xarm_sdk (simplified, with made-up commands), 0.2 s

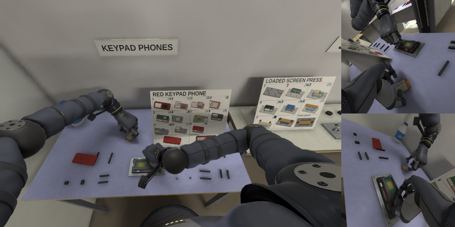R 357 -17 31, 1 7 -100, 92 39 3, 3, tips 18 33 107, 18 59 108, 7 44 67, -10 42 60, -21 41 54. L 538 55 24, -7 7 -100, 69 72 0, 21, tips 17 -22 106, 17 -71 107, 6 -43 74, -10 -40 66, -21 -39 60. Base. Head -19 49. Camera 124 -25 608, 62 -21 -75, -32 -95 0
right.set_servo_cartesian([356.7, -17.3, 31.4, 178.1, -3.6, 113.2])
right.set_gripper_position(30)
right.move_thumb(18.1, 33.2, 106.5)
right.move_index(18.1, 59.2, 108.3)
right.move_middle(6.5, 44.0, 67.4)
right.move_ring(-9.8, 41.8, 59.7)
right.move_little(-21.2, 40.6, 54.2)
left.set_servo_cartesian([537.7, 55.3, 24.4, -179.9, -5.6, 136.2])
left.set_gripper_position(182)
left.move_thumb(16.9, -21.8, 106.3)
left.move_index(16.9, -71.4, 107.4)
left.move_middle(6.4, -43.4, 74.4)
left.move_ring(-10.3, -39.6, 66.2)
left.move_little(-21.2, -39.2, 59.6)
base.move(0.0, 0.0, 0.0)
head.move(-18.9, 48.7)

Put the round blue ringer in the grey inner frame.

right.set_servo_cartesian([356.9, -17.4, 30.6, 177.8, -3.4, 113.3])
right.set_gripper_position(0)
right.move_thumb(18.3, 36.2, 105.3)
right.move_index(18.5, 56.3, 107.0)
right.move_middle(6.5, 44.1, 66.8)
right.move_little(-21.2, 40.6, 54.0)
left.set_servo_cartesian([537.7, 55.3, 24.3, -179.9, -5.6, 136.2])
left.set_gripper_position(183)
left.move_thumb(17.0, -22.2, 106.3)
left.move_index(16.7, -71.3, 107.6)
left.move_middle(6.4, -43.0, 73.8)
left.move_ring(-9.9, -39.7, 65.8)
left.move_little(-21.0, -39.2, 58.8)
head.move(-18.8, 48.7)
